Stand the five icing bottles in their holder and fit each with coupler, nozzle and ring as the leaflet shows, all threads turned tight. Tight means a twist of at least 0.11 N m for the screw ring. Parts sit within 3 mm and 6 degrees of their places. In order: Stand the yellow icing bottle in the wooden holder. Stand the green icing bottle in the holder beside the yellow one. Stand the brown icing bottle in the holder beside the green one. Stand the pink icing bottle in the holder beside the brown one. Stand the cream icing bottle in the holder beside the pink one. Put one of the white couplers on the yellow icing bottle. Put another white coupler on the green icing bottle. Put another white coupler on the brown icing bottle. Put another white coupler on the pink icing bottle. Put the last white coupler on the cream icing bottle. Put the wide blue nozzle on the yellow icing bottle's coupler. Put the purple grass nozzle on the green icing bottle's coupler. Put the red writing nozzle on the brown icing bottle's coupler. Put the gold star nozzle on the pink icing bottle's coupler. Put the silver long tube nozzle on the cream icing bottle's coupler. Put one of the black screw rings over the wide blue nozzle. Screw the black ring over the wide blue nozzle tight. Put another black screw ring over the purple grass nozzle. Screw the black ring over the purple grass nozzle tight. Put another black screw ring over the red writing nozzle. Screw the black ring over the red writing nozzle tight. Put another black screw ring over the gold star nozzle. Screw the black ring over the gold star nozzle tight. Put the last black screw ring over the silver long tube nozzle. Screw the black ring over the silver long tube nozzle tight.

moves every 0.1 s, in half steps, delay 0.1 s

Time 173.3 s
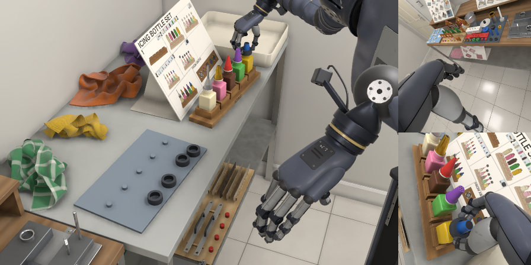C537 R544714652501600500401501484035t514519624i524569625m507570625r490543556l478542551e603661590 L539638383500600500590500544096t515512623i521394624m504394625r487393622l472396602e618620344

R502502501499608502500
R502502501499606502500e536556435
R502502501502606501500
R500502500502608501500e482556442
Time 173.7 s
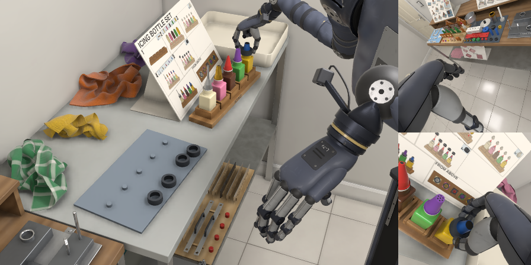C537 R544714652500600500419500559035t516520624i524570625m506570625r490543556l478542551e612673577 L539638383500600500590500544096t515512623i521394624m504394625r487393622l472396602e618620344

R500502500500608500500
R502502501500610500500
R502502501501610498500
R500500500501610498500
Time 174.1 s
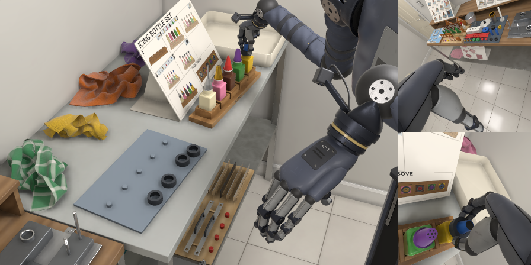C537 R544714652499600500487500599035t516519624i524570625m506570625r490543556l478542551e598683567 L539637383500600500590500544096t515512623i521394624m504394625r487393622l472396602e618620344

R500500500501610498500
R503500499498610499500
R501500498498610499500
R501500498501610498500
